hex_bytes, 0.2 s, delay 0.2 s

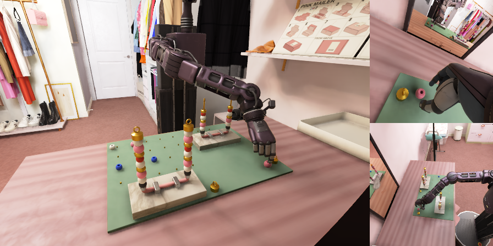R 261 321 471, 20 98 1, 7 0 -100, 22, tips 13 15 104, 13 63 106, 5 36 62, -8 34 55, -18 32 50. Base. Camera 370, 0 41 91, 100 -1 0

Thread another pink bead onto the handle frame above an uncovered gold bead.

7FF803875800800800BB4800800800800800800800800800800800800800800800800800800
